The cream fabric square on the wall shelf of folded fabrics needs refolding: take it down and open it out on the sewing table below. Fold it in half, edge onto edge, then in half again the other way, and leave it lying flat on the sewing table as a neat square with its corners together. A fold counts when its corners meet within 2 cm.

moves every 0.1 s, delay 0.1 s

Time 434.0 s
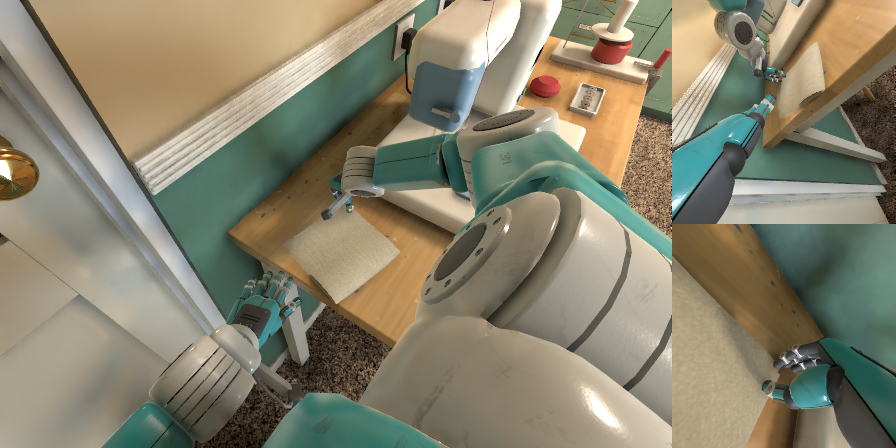C552 R503622357518598504448506585019t510520583i514543582m502555582r492558580l482553572e538555311 L477609293494599516475514404020t537432549i517405564m503399567r488405565l474419556e445573225 E445552

hold
hold
R501501500
R501501502
R501501502
R501501502
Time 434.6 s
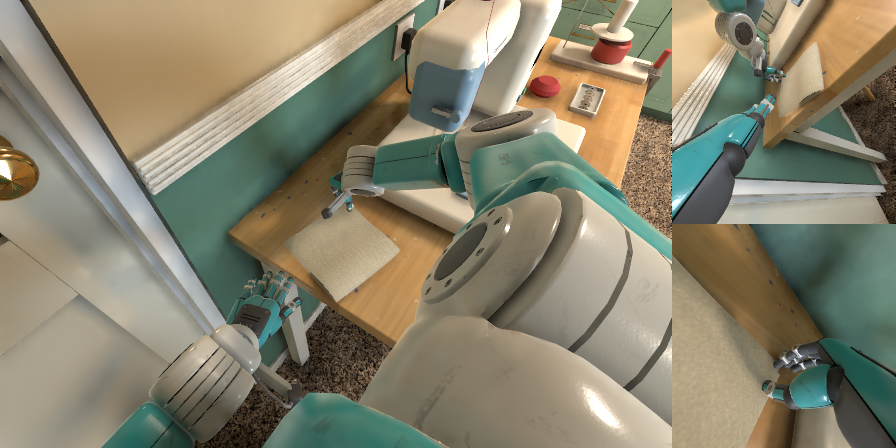C552 R503622358518598504448506585019t510520583i514543582m502555582r492558580l482553572e538555311 L477609293494599516475514404020t537432549i517405564m503399567r488405565l474419556e445573225 E445552

R501501502
R501501502
R501501502
R501501502
hold
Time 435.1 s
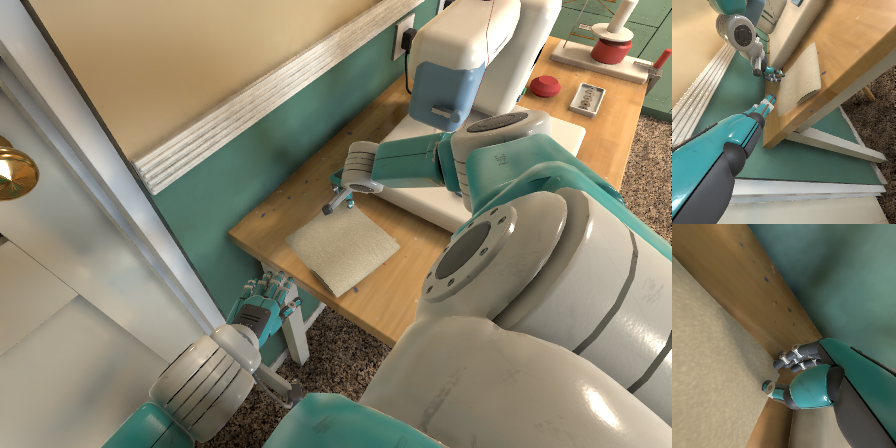C552 R503622360518598504448506586019t510520583i514543582m502555582r492558580l482553572e537555311 L477609293494599516475514404020t537432549i517405564m503399567r488405565l474419556e445573225 E445552

hold
hold
R501500499499500499500
R500499499
R500498498499500499500
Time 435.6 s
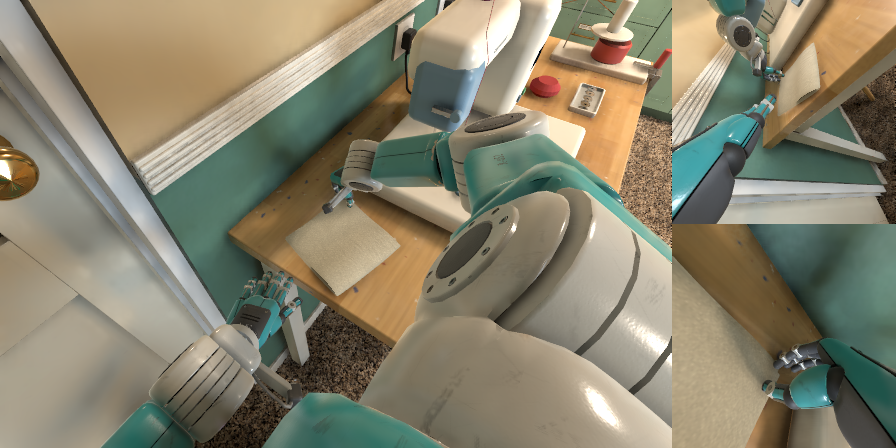C552 R503621360519598504448506585019t510520583i514543582m502555582r492558580l482553572e536555311 L477609293494599516475514404020t537432549i517405564m503399567r488405565l474419556e445573225 E445552

R500497498498500499500
R500497498
R500496497499500499500
R500493497498501499500
R500490497498502499500
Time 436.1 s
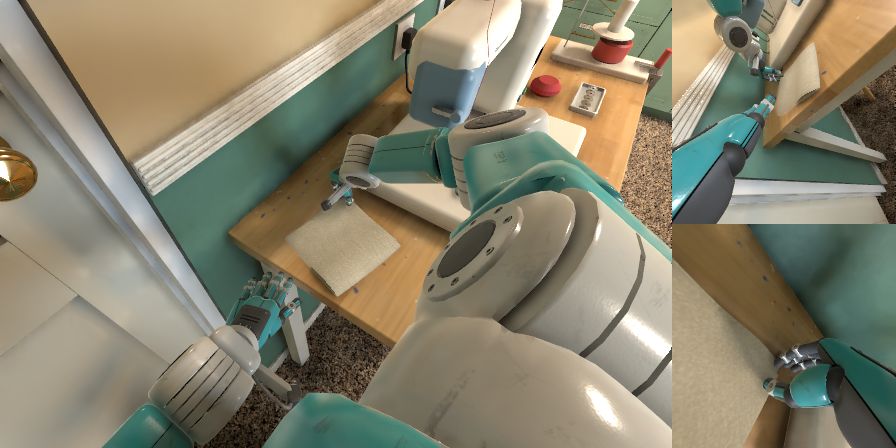C552 R503621359520598501449510585018t511522582i514545583m502555582r492558580l482553572e536555311 L477609293494599516475514404020t537432549i517405564m503399567r488405565l474419556e445573224 E445552

R499486497497503499500
R499482497497503498500
R498479497497504498500
R499480497497504498500
R500487498
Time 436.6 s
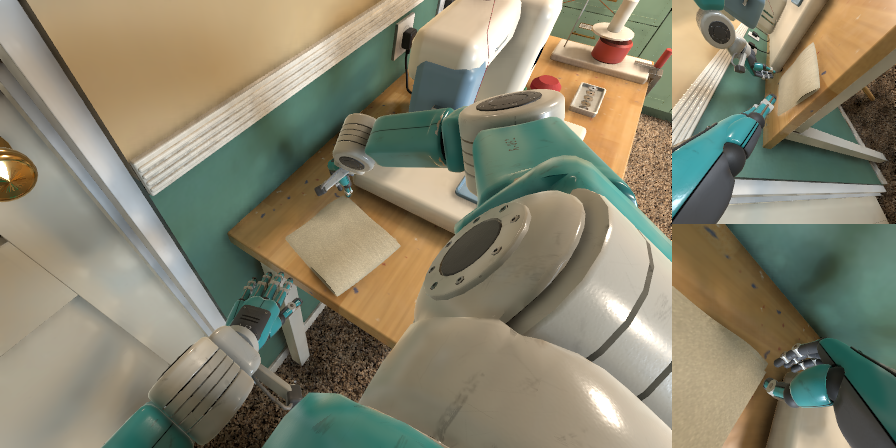C552 R503614359523597496452515587018t511522582i514545583m502555582r492558580l482553572e538550312 L477609293494599516475514404020t537432549i517405564m503399567r488405565l474419556e445573224 E445552

R500495498
hold
hold
R500486494500502501500t499490500i500506500m500496500r500494500
R500474490500503502500t499476500i500518500m500508500r500506500l500511498
